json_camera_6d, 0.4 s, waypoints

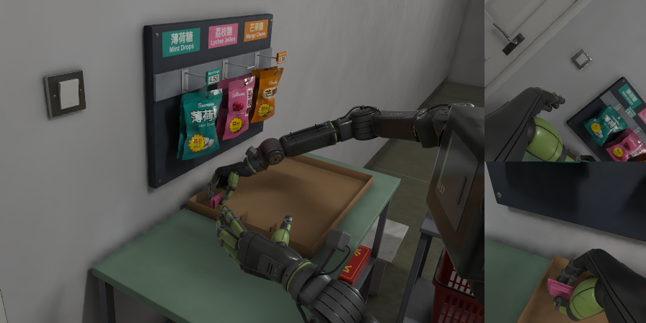R -76 114 1312, -37 93 0, -84 -34 42, 19, tips 15 29 125, 24 63 126, 7 63 125, -10 40 66, -21 39 59. L 26 102 770, -6 -44 90, 98 12 12, 96, tips 15 12 123, 21 -106 124, 4 -106 125, -13 -107 122, -28 -104 102. Base. Camera 699, 6 -91 -41
{"right": {"position": [-0.076, 0.114, 1.312], "rotation": [-0.393, -0.153, -0.907, -0.842, -0.336, 0.422], "gripper": 0.019, "thumb": [0.015, 0.029, 0.125], "index": [0.024, 0.063, 0.126], "middle": [0.007, 0.063, 0.125], "ring": [-0.010, 0.040, 0.066], "little": [-0.021, 0.039, 0.059]}, "left": {"position": [0.026, 0.102, 0.770], "rotation": [0.163, -0.892, -0.422, 0.985, 0.122, 0.123], "gripper": 0.096, "thumb": [0.015, 0.012, 0.123], "index": [0.021, -0.106, 0.124], "middle": [0.004, -0.106, 0.125], "ring": [-0.013, -0.107, 0.122], "little": [-0.028, -0.104, 0.102]}, "base": [0.000, 0.000, 0.000]}

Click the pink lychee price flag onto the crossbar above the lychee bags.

{"right": {"position": [-0.076, 0.114, 1.312], "rotation": [-0.393, -0.153, -0.907, -0.842, -0.336, 0.422], "gripper": 0.000, "thumb": [0.015, 0.039, 0.125], "index": [0.024, 0.052, 0.126], "middle": [0.007, 0.055, 0.125], "ring": [-0.010, 0.040, 0.066], "little": [-0.021, 0.039, 0.059]}, "left": {"position": [0.026, 0.102, 0.770], "rotation": [0.164, -0.892, -0.422, 0.985, 0.123, 0.123], "gripper": 0.096, "thumb": [0.015, 0.012, 0.123], "index": [0.021, -0.106, 0.124], "middle": [0.004, -0.106, 0.125], "ring": [-0.013, -0.107, 0.122], "little": [-0.028, -0.104, 0.102]}, "base": [0.000, 0.000, 0.000]}
